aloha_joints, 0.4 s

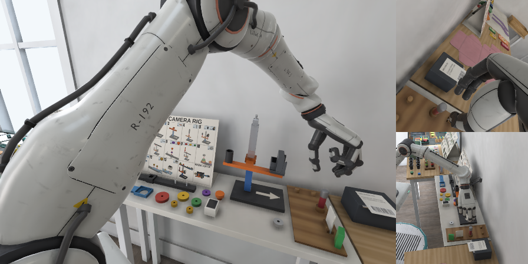R joints 8 36 76 -57 65 63, 755 -202 185, 0 1 -100, 35 -94 -1, 37, tips 21 38 176, 34 96 179, 9 96 178, -14 57 94, -30 56 84. Torso joints 472. Camera 74 -211 481, 72 62 -31, 65 -76 1
[0.135, 0.627, 1.329, -1.002, 1.143, 1.107, 0.27, 0.021, 0.038, 0.176, 0.034, 0.096, 0.179, 0.009, 0.096, 0.178, -0.014, 0.057, 0.094, -0.030, 0.056, 0.084, 0.472]

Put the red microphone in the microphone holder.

[0.148, 0.714, 1.342, -1.029, 1.037, 1.221, 0.27, 0.021, 0.038, 0.176, 0.034, 0.096, 0.179, 0.009, 0.096, 0.178, -0.014, 0.057, 0.094, -0.030, 0.056, 0.084, 0.472]
